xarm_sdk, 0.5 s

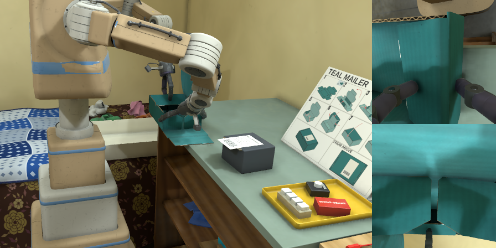R 378 -50 862, 1 79 -61, -100 2 0, 126, tips 0 -82 141, 0 80 142. L 388 148 880, -1 -39 -92, 4 92 -39, 40, tips 0 31 145, 0 -26 145. Base. Camera -111 -1331 1336, 35 87 -34, 94 -35 5
right.set_servo_cartesian([377.8, -50.5, 862.3, 180.0, 52.1, -91.0])
right.set_gripper_position(850)
right.move_thumb(0.0, -82.2, 140.5)
right.move_index(0.0, 80.4, 142.0)
left.set_servo_cartesian([388.3, 147.7, 880.4, -157.1, 0.2, 177.7])
left.set_gripper_position(271)
left.move_thumb(0.0, 30.9, 145.5)
left.move_index(0.0, -25.9, 145.3)
base.move(0.0, 0.0, 0.0)

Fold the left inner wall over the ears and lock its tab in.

right.set_servo_cartesian([378.4, -49.7, 860.7, 180.2, 52.0, -91.0])
right.move_thumb(0.0, -75.4, 143.6)
right.move_index(0.0, 64.4, 148.0)
left.set_servo_cartesian([387.3, 139.3, 867.1, -169.9, 0.2, 177.5])
left.set_gripper_position(219)
left.move_thumb(0.0, 28.2, 145.0)
left.move_index(0.0, -28.7, 146.3)
base.move(0.0, -0.1, 0.0)
